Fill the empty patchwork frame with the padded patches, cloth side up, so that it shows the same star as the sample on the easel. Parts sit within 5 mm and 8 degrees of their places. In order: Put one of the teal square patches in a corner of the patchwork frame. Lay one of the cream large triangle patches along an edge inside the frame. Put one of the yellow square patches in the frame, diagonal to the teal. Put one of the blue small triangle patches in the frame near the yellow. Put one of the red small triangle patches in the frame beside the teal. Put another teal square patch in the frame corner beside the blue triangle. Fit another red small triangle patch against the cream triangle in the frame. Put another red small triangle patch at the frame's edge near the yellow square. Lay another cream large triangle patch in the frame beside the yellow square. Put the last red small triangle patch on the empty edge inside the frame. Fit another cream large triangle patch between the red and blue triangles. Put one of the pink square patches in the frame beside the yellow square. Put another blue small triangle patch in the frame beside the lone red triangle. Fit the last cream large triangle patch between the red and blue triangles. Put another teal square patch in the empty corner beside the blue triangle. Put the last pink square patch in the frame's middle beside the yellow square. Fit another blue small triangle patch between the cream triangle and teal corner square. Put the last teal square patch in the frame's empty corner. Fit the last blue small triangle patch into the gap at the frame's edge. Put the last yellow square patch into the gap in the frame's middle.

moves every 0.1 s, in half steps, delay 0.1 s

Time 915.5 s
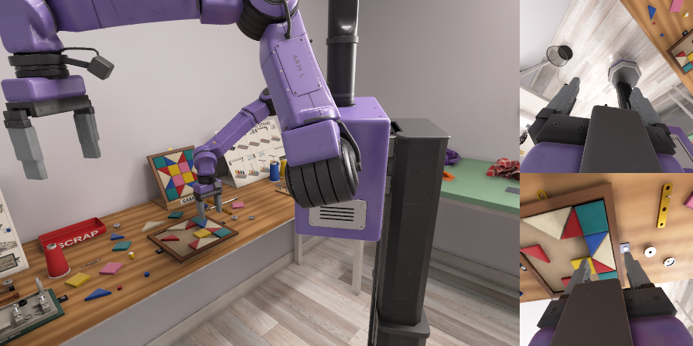C519 R449630515499600500574500567063e512533547 L424535367500600500526500597094e504478393

R546418594500536500500
R554442605500544500500
R558464614500552500500
R559484621501556498500
R560496624501556498500
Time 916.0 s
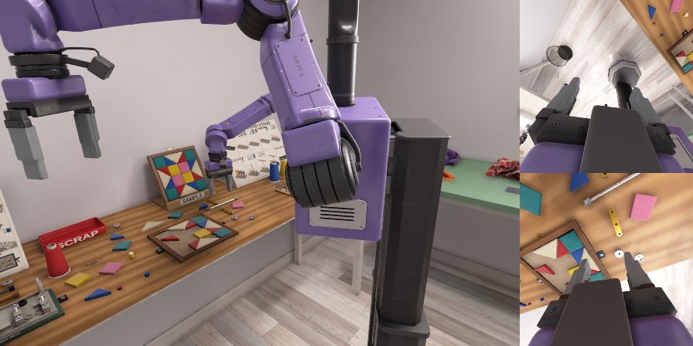C519 R458617534499600500589501546063e530528556 L424535367500600500526500597094e504478393

R557512620501550498500
R555528612501542498500
R543550586501530498500
R529562558
R516564533500508500500
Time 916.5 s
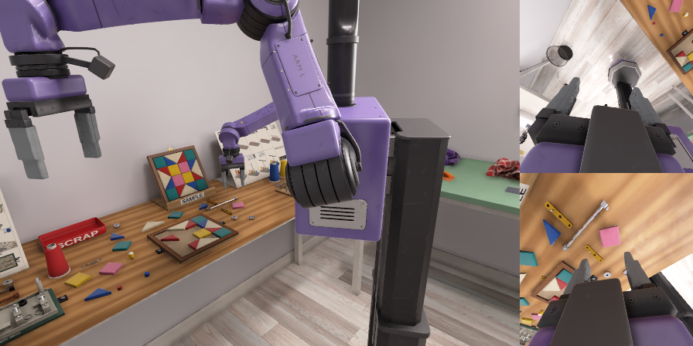C519 R468621555499600500598501518063e545533561 L424535367500600500526500597094e504478393

R509552518
R504534509
hold
hold
hold
